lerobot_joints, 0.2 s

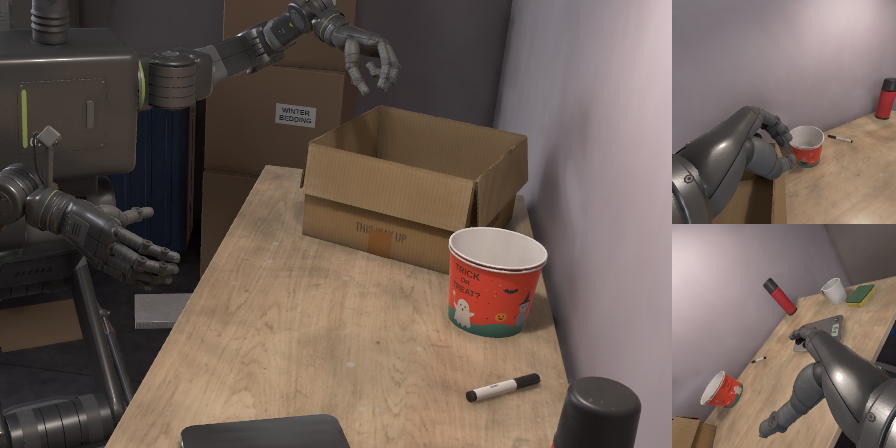R joints 42 14 -24 110 -136 59 -100, 548 20 1020, 9 97 -24, 99 -11 -9, 96, tips 15 -27 114, 21 121 114, 4 122 115, -13 123 112, -29 118 91. L joints 94 125 -55 129 -99 54 -115, 329 507 1157, 63 -14 -77, -63 -67 -39, 19, tips 15 -30 124, 24 -63 125, 6 -64 125, -10 -40 67, -22 -39 59. Torso joints 232. Camera 1668 -411 1556, -78 50 -39, 51 86 9
{"right_j1.pos": 42.1, "right_j2.pos": 14.4, "right_j3.pos": -23.9, "right_j4.pos": 109.9, "right_j5.pos": -135.5, "right_j6.pos": 58.9, "right_j7.pos": -100.1, "right_grip.pos": 100, "right_thumb_x.pos": 14.5, "right_thumb_y.pos": -26.6, "right_thumb_z.pos": 114.2, "right_index_x.pos": 20.8, "right_index_y.pos": 121.0, "right_index_z.pos": 114.4, "right_middle_x.pos": 4.2, "right_middle_y.pos": 121.9, "right_middle_z.pos": 115.3, "right_ring_x.pos": -12.6, "right_ring_y.pos": 122.5, "right_ring_z.pos": 111.6, "right_little_x.pos": -28.5, "right_little_y.pos": 118.3, "right_little_z.pos": 91.0, "left_j1.pos": 93.8, "left_j2.pos": 124.8, "left_j3.pos": -54.8, "left_j4.pos": 129.0, "left_j5.pos": -98.7, "left_j6.pos": 54.5, "left_j7.pos": -114.8, "left_grip.pos": 20, "left_thumb_x.pos": 15.0, "left_thumb_y.pos": -29.6, "left_thumb_z.pos": 124.0, "left_index_x.pos": 24.1, "left_index_y.pos": -63.4, "left_index_z.pos": 124.9, "left_middle_x.pos": 6.5, "left_middle_y.pos": -64.1, "left_middle_z.pos": 125.0, "left_ring_x.pos": -10.0, "left_ring_y.pos": -40.4, "left_ring_z.pos": 66.6, "left_little_x.pos": -21.5, "left_little_y.pos": -39.2, "left_little_z.pos": 59.4, "t1.pos": 232.0}

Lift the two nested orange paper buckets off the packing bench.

{"right_j1.pos": 41.6, "right_j2.pos": 12.8, "right_j3.pos": -25.5, "right_j4.pos": 107.2, "right_j5.pos": -134.5, "right_j6.pos": 54.5, "right_j7.pos": -102.9, "right_grip.pos": 100, "right_thumb_x.pos": 15.0, "right_thumb_y.pos": -27.2, "right_thumb_z.pos": 113.8, "right_index_x.pos": 20.9, "right_index_y.pos": 120.4, "right_index_z.pos": 114.7, "right_middle_x.pos": 4.1, "right_middle_y.pos": 121.2, "right_middle_z.pos": 115.3, "right_ring_x.pos": -12.7, "right_ring_y.pos": 122.9, "right_ring_z.pos": 111.0, "right_little_x.pos": -28.0, "right_little_y.pos": 118.7, "right_little_z.pos": 91.4, "left_j1.pos": 91.8, "left_j2.pos": 121.9, "left_j3.pos": -59.6, "left_j4.pos": 124.2, "left_j5.pos": -98.1, "left_j6.pos": 49.8, "left_j7.pos": -128.1, "left_grip.pos": 20, "left_thumb_x.pos": 15.1, "left_thumb_y.pos": -29.4, "left_thumb_z.pos": 124.0, "left_index_x.pos": 24.1, "left_index_y.pos": -63.5, "left_index_z.pos": 124.9, "left_middle_x.pos": 6.5, "left_middle_y.pos": -64.2, "left_middle_z.pos": 124.9, "left_ring_x.pos": -10.2, "left_ring_y.pos": -40.7, "left_ring_z.pos": 66.2, "left_little_x.pos": -21.2, "left_little_y.pos": -39.2, "left_little_z.pos": 59.7, "t1.pos": 231.9}
